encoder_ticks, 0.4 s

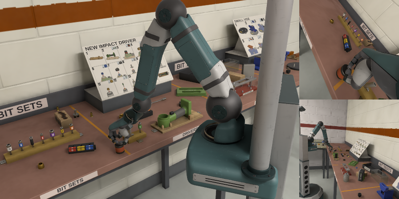R joints 8 26 139 -22 0, 485 -44 37, 0 0 -100, 99 -14 0, 0, tips 17 36 106, 19 53 107, 7 44 66. Torso joints 755. Base. Camera -27 878 690, 34 -85 -40, -94 -35 -4
2138,2349,3624,1796,2049,0,17,36,106,19,53,107,7,44,66,755,0,0,2048

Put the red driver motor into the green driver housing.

2139,2262,3632,1876,2049,0,18,39,104,20,49,105,7,45,63,755,0,0,2048
